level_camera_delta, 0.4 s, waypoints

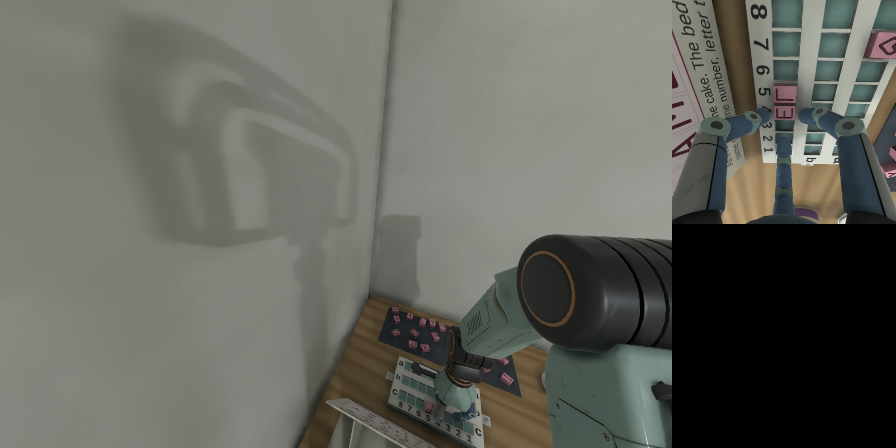R 287 699 315, 0 100 -1, 82 1 58, 37, tips 0 -27 147, 24 14 147, -22 12 146. Base. Camera 742, 0 44 90, 100 0 0

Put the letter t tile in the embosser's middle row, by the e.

R525483522500524501501t500500500i500500499m499502500 B499500500
